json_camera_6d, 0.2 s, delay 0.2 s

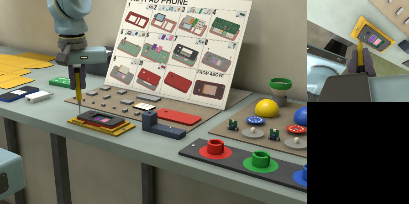R -189 -44 1092, 1 94 33, 99 -6 13, 12. Base. Camera 421, -2 -94 -34
{"arm": {"position": [-0.189, -0.044, 1.092], "rotation": [-0.138, -0.326, 0.935, 0.990, -0.056, 0.127], "gripper": 0.012}, "base": [0.000, 0.000, 0.000]}

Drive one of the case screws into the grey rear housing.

{"arm": {"position": [-0.186, -0.043, 1.098], "rotation": [0.731, -0.229, 0.643, 0.683, 0.232, -0.693], "gripper": 0.000}, "base": [0.000, 0.000, 0.000]}
